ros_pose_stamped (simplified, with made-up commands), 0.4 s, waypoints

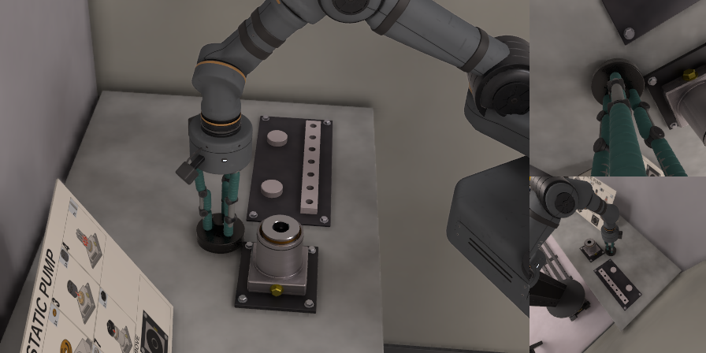R 429 413 888, 0 0 -100, -36 -93 0, 28. Camera -591 926 1880, 68 -40 -62, -49 -87 3
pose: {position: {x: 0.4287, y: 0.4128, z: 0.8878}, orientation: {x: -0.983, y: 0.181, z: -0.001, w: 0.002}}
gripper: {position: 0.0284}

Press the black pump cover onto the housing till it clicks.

pose: {position: {x: 0.4097, y: 0.4070, z: 0.9837}, orientation: {x: -0.983, y: 0.181, z: -0.001, w: 0.003}}
gripper: {position: 0.0181}
